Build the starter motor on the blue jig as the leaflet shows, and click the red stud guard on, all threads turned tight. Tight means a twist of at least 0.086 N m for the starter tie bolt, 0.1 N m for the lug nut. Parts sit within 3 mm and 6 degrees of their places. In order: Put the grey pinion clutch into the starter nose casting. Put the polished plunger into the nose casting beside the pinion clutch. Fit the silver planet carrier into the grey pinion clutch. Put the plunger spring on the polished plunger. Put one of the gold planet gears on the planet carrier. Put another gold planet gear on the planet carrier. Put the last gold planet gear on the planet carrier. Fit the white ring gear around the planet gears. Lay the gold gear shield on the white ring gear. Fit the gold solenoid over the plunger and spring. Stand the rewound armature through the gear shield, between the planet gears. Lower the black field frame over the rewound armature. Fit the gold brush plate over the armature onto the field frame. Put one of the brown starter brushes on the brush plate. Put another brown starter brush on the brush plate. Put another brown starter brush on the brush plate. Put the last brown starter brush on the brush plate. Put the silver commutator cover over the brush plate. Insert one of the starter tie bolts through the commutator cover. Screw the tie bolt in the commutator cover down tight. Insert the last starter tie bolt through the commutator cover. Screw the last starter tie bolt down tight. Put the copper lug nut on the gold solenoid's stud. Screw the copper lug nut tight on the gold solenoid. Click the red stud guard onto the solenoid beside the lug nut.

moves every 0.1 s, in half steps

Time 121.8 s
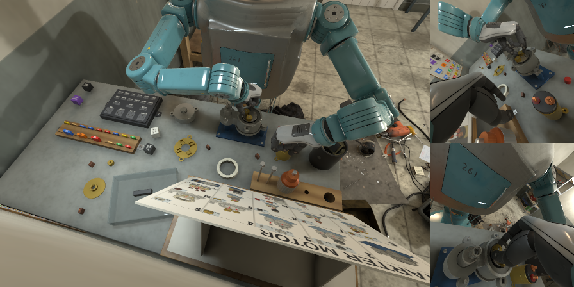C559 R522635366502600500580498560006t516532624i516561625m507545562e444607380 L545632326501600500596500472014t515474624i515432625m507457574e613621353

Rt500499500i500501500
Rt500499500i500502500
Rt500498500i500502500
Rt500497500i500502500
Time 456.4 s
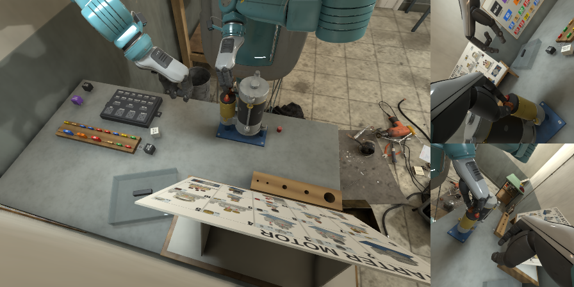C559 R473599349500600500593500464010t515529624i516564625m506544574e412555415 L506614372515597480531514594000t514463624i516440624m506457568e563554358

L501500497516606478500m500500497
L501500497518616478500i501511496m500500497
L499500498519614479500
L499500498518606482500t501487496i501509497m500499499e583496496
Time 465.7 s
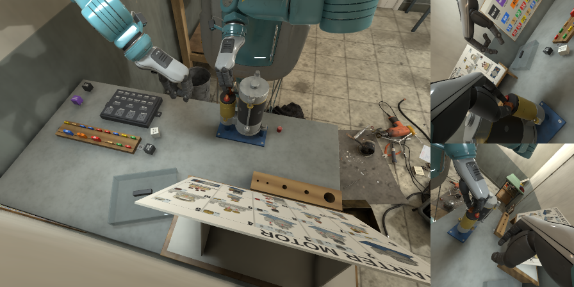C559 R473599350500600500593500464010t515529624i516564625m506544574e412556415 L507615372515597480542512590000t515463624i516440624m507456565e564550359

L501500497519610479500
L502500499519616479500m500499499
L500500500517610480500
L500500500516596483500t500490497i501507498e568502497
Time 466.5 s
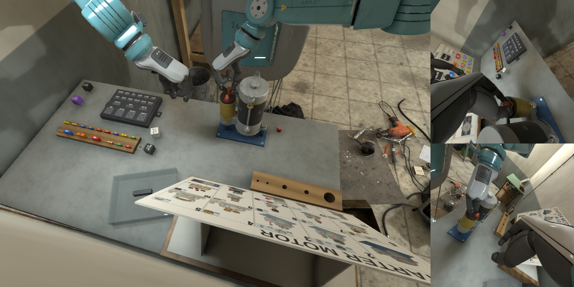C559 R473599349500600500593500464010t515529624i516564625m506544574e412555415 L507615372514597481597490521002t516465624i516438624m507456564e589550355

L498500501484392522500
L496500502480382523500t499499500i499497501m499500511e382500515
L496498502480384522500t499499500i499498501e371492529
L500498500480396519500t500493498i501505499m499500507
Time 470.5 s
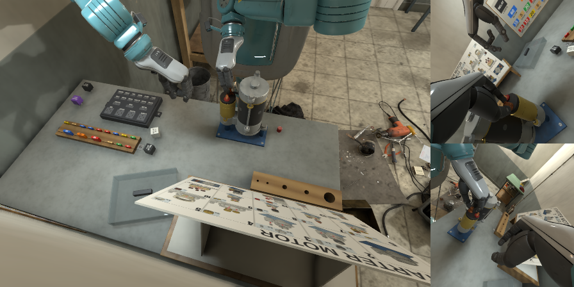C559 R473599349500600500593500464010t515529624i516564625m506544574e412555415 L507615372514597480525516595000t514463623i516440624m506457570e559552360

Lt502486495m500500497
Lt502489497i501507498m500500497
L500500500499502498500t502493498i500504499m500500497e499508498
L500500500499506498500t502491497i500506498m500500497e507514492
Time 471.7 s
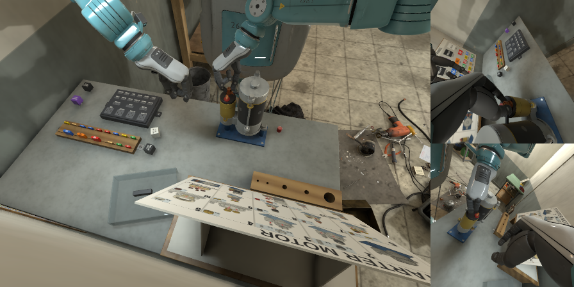C559 R473599349500600500593500464010t515529624i516564625m506544574e412556415 L507615372514597481598489515001t517463624i516439624m506455563e589548355

Re500502500 L498500501499490503500t499501500i500499500e496510497
L500502500490438512500t499501500i500499500e466526495
L500502500485402519500
L498500501482386522500
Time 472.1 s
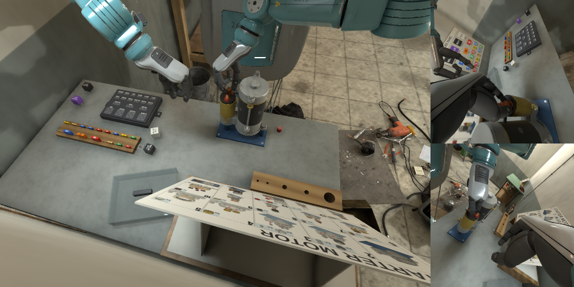C559 R473599349500600500593500464010t515529624i516564625m506544574e412556415 L507615372515597481588496547003t516465624i516438625m506455563e583551355

L496498502480382523500t499496501i499497501m500501512e376492525
L496498502480388522500t500498499i500501500m500501511
L498498501484414517500t501491497i501507498m500500507e408524526
Lt502486494i502513496m500500498e461536506
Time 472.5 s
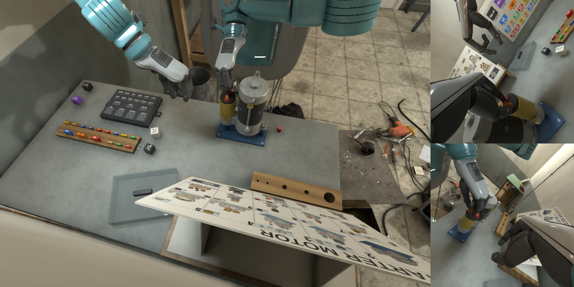C559 R473599350500600500593500464010t515529624i516564625m506544574e412556415 L506615372514597480532514594001t515464624i516438625m506456573e561553359

L501500497501508497500t502486495i502512496
L501500497507556487500m500500497
L501500497513590482500m500500497
L501500497518612478500m500500497e618484476
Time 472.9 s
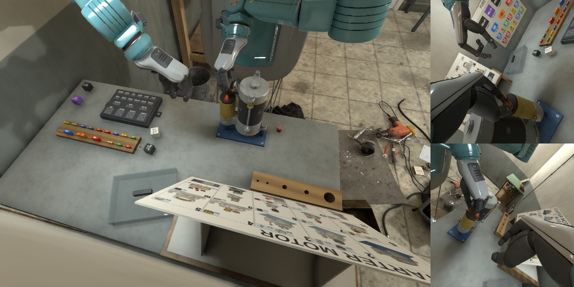C559 R473599350500600500593500464010t515529624i516564625m506544574e412556415 L507615372515597480558508581000t516463624i516440624m507456569e570554356

L501500497518618478500t501486495m500500497
L500500500517614480500m500500497
L500500500517594485500t500491497i501507498m500500499
L499498498510554493500t500498500i500502500m500500501e532498502
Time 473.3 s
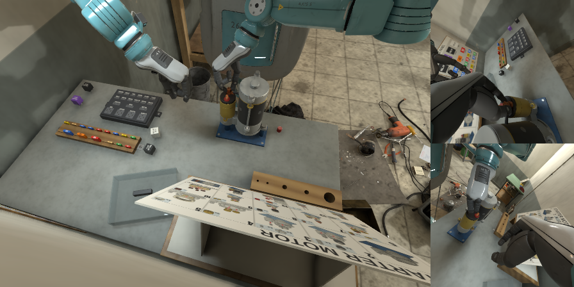C559 R473599349500600500593500464010t515529624i516564625m506544574e412556415 L507615372514597481598489518000t516463624i516440624m507456565e589553354

L500500500502506499500t500501500i500499500m500500502
L500500500493452508500t499501500i500499500e477506498
L501502502486412516500
L498500501482388522500
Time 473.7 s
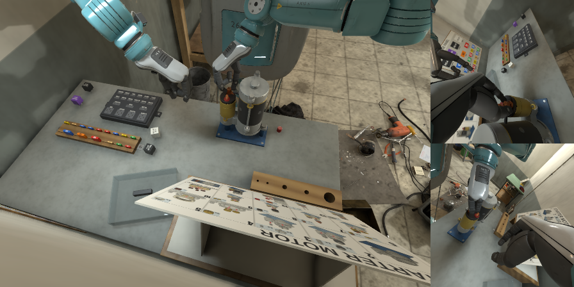C559 R473599349500600500593500464010t515529624i516564625m506544574e412556415 L507615372515597481591494541003t516465624i516438624m507456567e585554354

L498500501480382523500t499497500i499496501m499500507e381502518
L496498502480386522500t499500500i499497501e375478532
L498498501482402518500t500493498i500504499m500500504
L500498500489444510500t501488496i501512497m500499498
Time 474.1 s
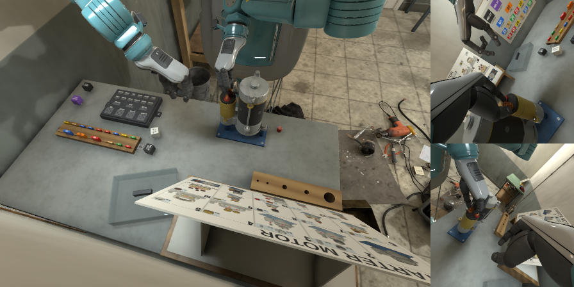C559 R473599349500600500593500464010t515529624i516564625m506544574e412556415 L507615372515597480535514593004t515465624i515436625m506457573e562553359

L500500500498492501500t501485495i502514496m500500497e493514499
L501500497507544492500m500500497e544498485
L501500497512582485500t502486495i502511496m500500497
L501500497516608478500m500500497
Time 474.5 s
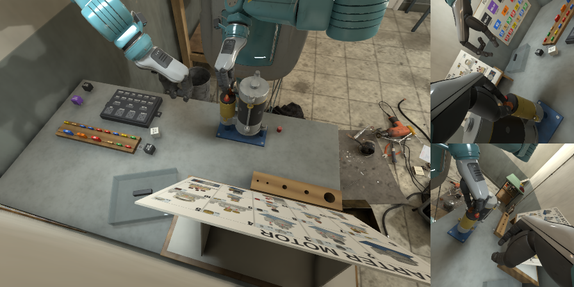C559 R473599349500600500593500464010t515529624i516564625m506544574e412556415 L507615372514597481554509584000t515463624i516440624m506456569e568553357

L502500499518616478500m500500497e618492481
L500500500519614479500m500500497
L500498500516604483500t500488496i501508497
L499498498511568490500t500496499i500503499m500500501e543498501
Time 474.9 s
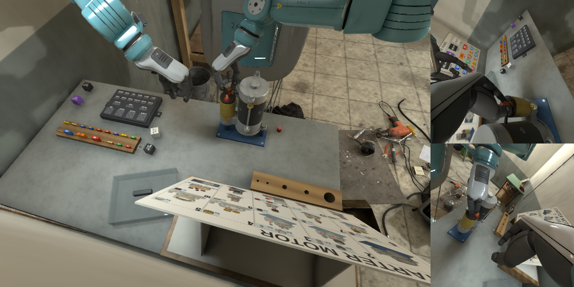C559 R473599349500600500593500464010t515529624i516564625m506544574e412556415 L507615372514597481597490521000t516463624i516440624m506456566e588552354

L500498500504522498500t500501500i501500500
L500500500495466507500t499501500i500499500e484508499
L498502501489420514500t499501499i500499500
L498502501483392520500t499500500
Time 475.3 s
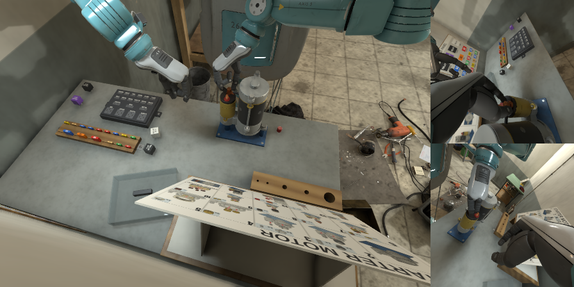C559 R473599349500600500593500464010t515529624i516564625m506544574e412556415 L507615372514597481593493536003t516465624i516438624m506456567e586553354

L498500501480382523500t499501500i499496501m500500507
L498498501480384523500t500495499i500501500m500500506e378496526
L498498501481394521500t501489497i501508498m500500502e387496533
L498498501486428512500t502484495i502513496m500500497
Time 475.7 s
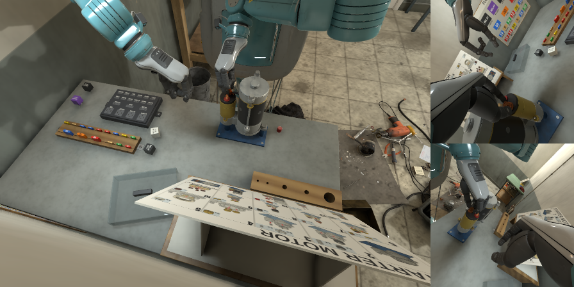C559 R473599349500600500593500464010t515529624i516564625m506544574e412556415 L507615372514597481547511588003t515465624i516437625m506457573e564553358

L500500500494468505500
L501498497498492501500i501511497m500500497
Lm500500497
Lm500500497
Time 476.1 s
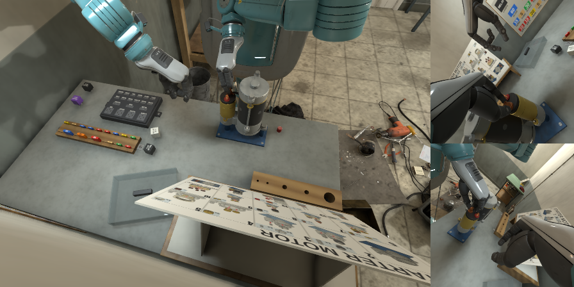C559 R473599349500600500593500464010t515529624i516564625m506544574e412556415 L507615372515597480525516596000t514463624i516440624m507456568e560554360

L500500500t503486495m500500497
L500500500500504500500
L499500498503522496500m500500497e519476497
L499500498508556489500e553458489
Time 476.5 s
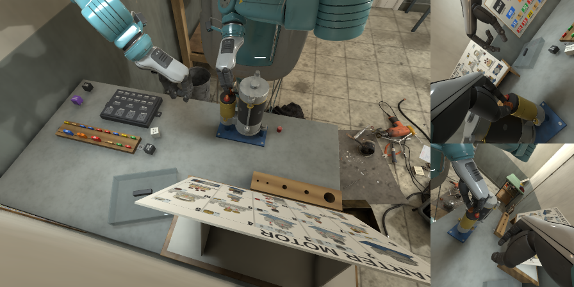C559 R473599349500600500593500464010t515529624i516564625m506544574e412556415 L507615372514597480527516595000t514463624i516440624m507456565e561553360

L500500500513588482500
L502502499519610479500i502510496m500499499
L501500497520616478500
L500500500517608480500
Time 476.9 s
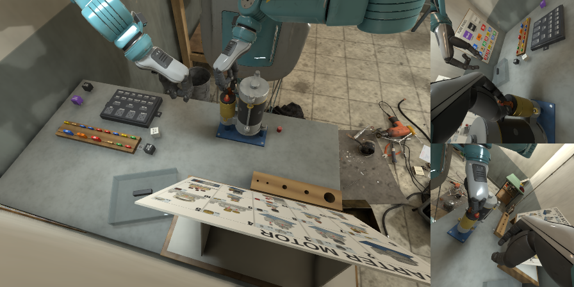C559 R473599349500600500593500464010t515529624i516564625m506544574e412556415 L507615372514597481580500560000t516463624i516440624m507456563e581549355

L498500501516594483500t500490497i501508498
L498500501511560490500t499497499i500503499
L500500500504516498500t499500500i500499500
L500502500493460508500t499501500e482520496
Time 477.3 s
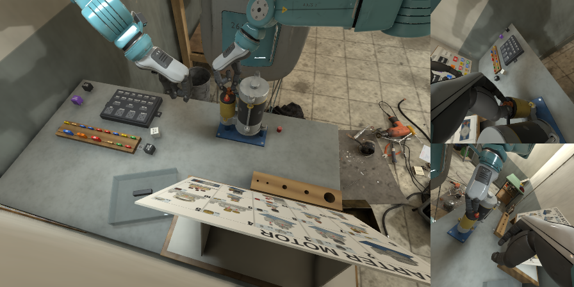C559 R473599349500600500593500464010t515529624i516564625m506544574e412556415 L507615372513597481599488511002t517464624i516439624m507455563e590550355

L500502500488416515500i500499500
L498500501483392520500
L498500501480384522500t499498500i499496501m499501511e383494517
L496498502480386522500t500499500i500498501e374486530
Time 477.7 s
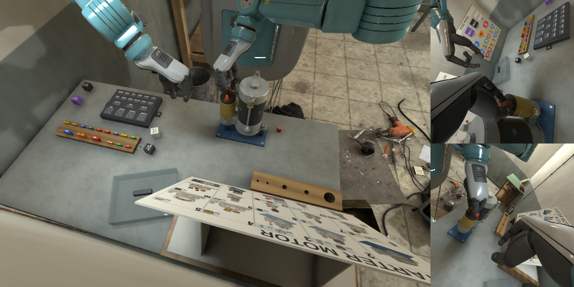C559 R473599349500600500593500464010t515529624i516564625m506544574e412556415 L507615372515597481570503572004t515466624i515437624m507456565e575553355

L498498501481394521500t501493498i501504499m500500508
L500498500487434513500t502487496i502512497m500499499
L500500500495482503500t502485495i502513496m500500497
L501500497504536491500t501486495m500500497e528468497
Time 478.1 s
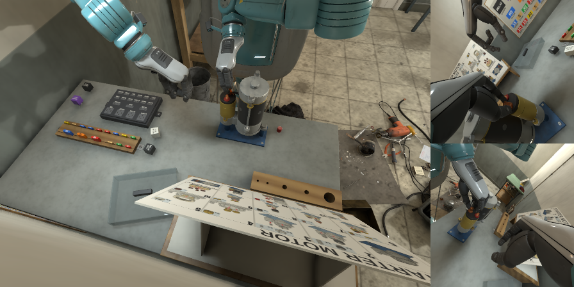C559 R473599349500600500593500464010t515529624i516564625m506544574e412556415 L507615372514597480528515595000t515463624i516440624m506456571e560553360

L501500497512576485500m500500497
L501500497517602480500m500500497
L501500497518614478500m500500497
L501498497517614480500m500500497
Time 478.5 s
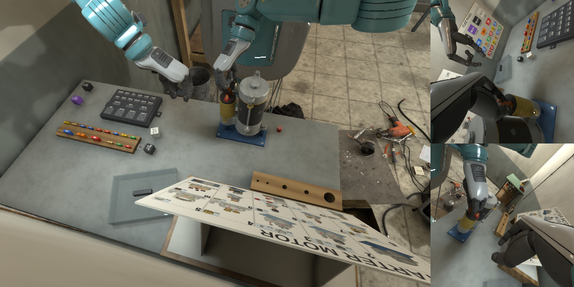C559 R473599349500600500593500464010t515529624i516564625m506544574e412556415 L507615372515597481580500560000t516463624i516440624m506456567e578549356

L500500500518606482500
L499500498512576487500t500494498i500505499m500500499
L499498498506536495500t499500500i501500500m500500502
L500500500497482504500t499501500i500499500e494516496
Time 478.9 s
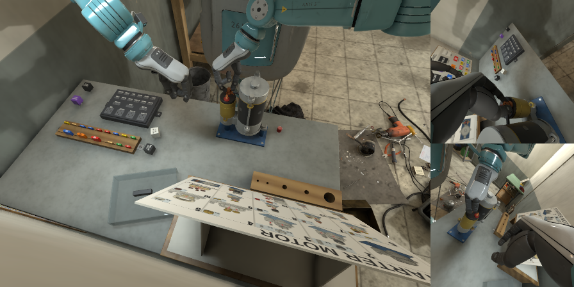C559 R473599349500600500593500464010t515529624i516564625m506544574e412556415 L507615372514597481599488511000t517463624i516440624m506456565e590550355

L500500500490432512500t498501500i500499500
L499500503485400519500
L498500501482386522500
L498500501480384523500t500495499m500500506e380504520
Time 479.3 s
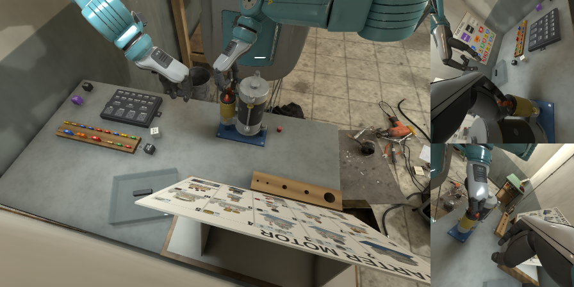C559 R473599349500600500593500464010t515529624i516564625m506544574e412556415 L507615372514597481575501566003t515465624i516438624m506456567e577552355

L498500501480388522500t501489497i500507498m500500503e378496533
L498498501485416514500t502484495i501512497m500500499
L497498499492462506500t503486495e458510515
L499500498501514497500t504486495i502511496m500500497e511484499
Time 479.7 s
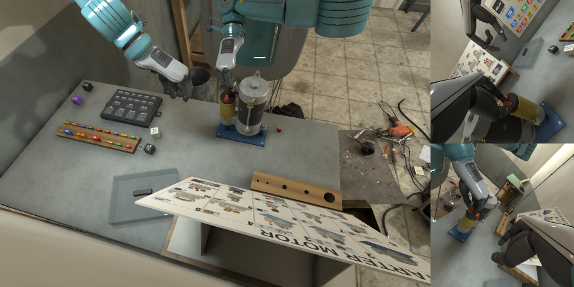C559 R473599350500600500593500464010t515529624i516564625m506544574e412556415 L507615372515597480527515595000t513463624i516440624m507456568e560553360

L501500497510560488500t504485495i502511496m500500497e555462490
L501498497515594481500m500500497
L499498498518614478500m500500497
L500500500519616479500
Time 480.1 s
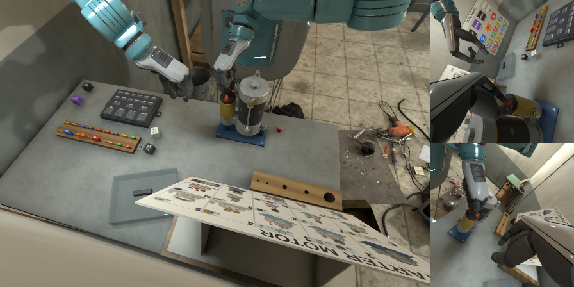C559 R473599349500600500593500464010t515529624i516564625m506544574e412556415 L507615372515597481576502566000t515463624i516440624m507456565e576548356

L500500500518608482500m500499498
L498498501514590484500t502490497i501507498
L498498501509552491500t500498499i500502499m500500501
L498500501500504500500t498501500i500499500e507508496
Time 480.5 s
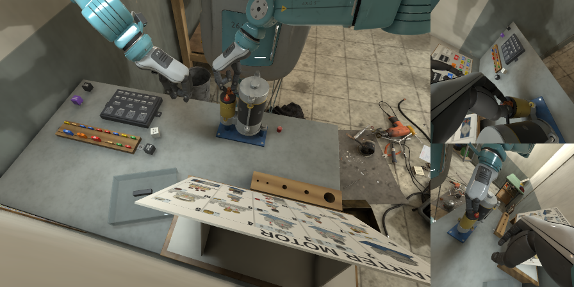C559 R473599349500600500593500464010t515529624i516564625m506544574e412556415 L507615372514597481599488510001t517464624i516440624m507456564e590549355

L500502500491450509500t498501500e477524494
L500502500486410516500t498501499i500498500
L498500501482390522500
L498498501480384523500e384494518
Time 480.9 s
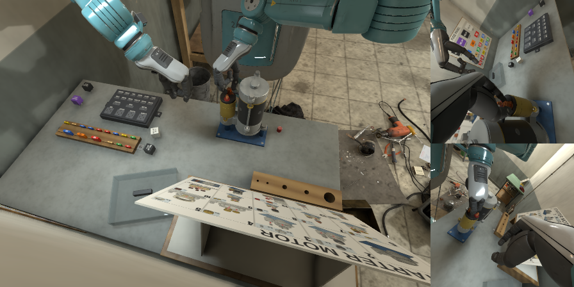C559 R473599349500600500593500464010t515529624i516564625m506544574e412556415 L507615372514597481586497551003t515466624i516438624m507456565e580553355

L498498501480386522500i500501500
L497498499482400518500
L500500500488438511500t501499500i500503500
L502500499i500503500
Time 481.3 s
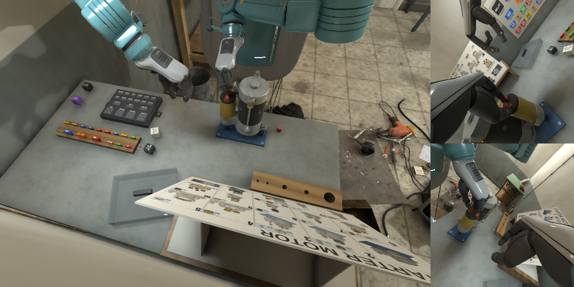C559 R473599349500600500593500464010t515529624i516564625m506544574e412556415 L506615372514597480529515595004t514467624i516438624m507456565e560555359

hold
hold
hold
L500502500t500498500
Lt500496499m500500509
